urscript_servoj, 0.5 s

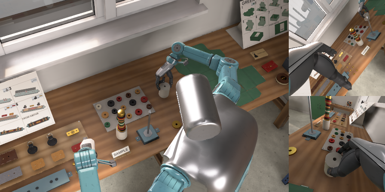R joints 28 62 -23 80 109 -79 -46, 413 -376 79, -35 29 -89, 64 77 0, 30, tips 15 15 124, 15 76 125, 7 44 70. L joints 9 107 21 129 117 -58 -2, 383 271 354, 0 0 -100, -71 70 0, 96, tips 15 12 123, 21 -106 124, 4 -106 125. Torso joints 279. Base. Camera -52 675 1558, 29 -51 -81, -84 -54 4
servoj([0.4887, 1.0849, -0.3999, 1.3973, 1.9033, -1.3842, -0.8054]) # right
rq_move(175) # right
set_thumb([0.015, 0.015, 0.124]) # right
set_index([0.015, 0.076, 0.125]) # right
set_middle([0.007, 0.044, 0.070]) # right
servoj([0.1527, 1.8678, 0.3581, 2.2561, 2.0407, -1.0041, -0.0263]) # left
rq_move(0) # left
set_thumb([0.015, 0.012, 0.123]) # left
set_index([0.021, -0.106, 0.124]) # left
set_middle([0.004, -0.106, 0.125]) # left
set_torso([0.279])
set_base([0.000, 0.000, 0.0000])

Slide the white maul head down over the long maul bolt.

servoj([0.6323, 1.1100, -0.4374, 1.7156, 1.8954, -1.3964, -0.4773]) # right
rq_move(213) # right
set_thumb([0.016, 0.032, 0.122]) # right
set_index([0.017, 0.060, 0.122]) # right
set_middle([0.007, 0.044, 0.065]) # right
servoj([0.1509, 1.8678, 0.3571, 2.2564, 2.0392, -1.0023, -0.0266]) # left
set_base([0.000, 0.000, -0.0001])
